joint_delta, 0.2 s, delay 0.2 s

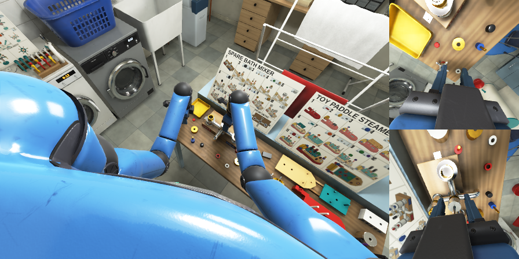R joints -27 28 73 0 -101 136, 546 25 126, 0 0 -100, -95 32 0, 48. L joints 5 12 96 0 -108 -84, 504 255 117, 0 0 -100, -98 -20 0, 35. Torso joints 811. Base. Camera 91 27 868, 43 18 -88, 39 -92 0

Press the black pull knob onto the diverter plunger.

R549367714500414311500 L391431533502537689500 B500500500
